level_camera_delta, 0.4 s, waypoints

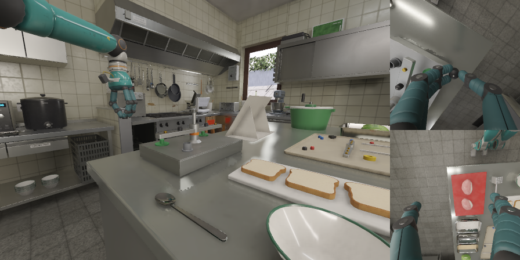R 519 -217 -219, 0 100 0, -71 0 71, 126, tips 0 -75 146, 12 74 147, -12 74 147. L -264 43 590, 6 100 -2, -94 6 32, 11, tips 0 15 145, 12 -12 147, -12 -14 146. Base. Head 45 10. Camera 227, 0 17 98, 100 0 0

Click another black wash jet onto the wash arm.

R500500500500500500500 L635503483495545501489t500495498i500502499m500504499 B500500500
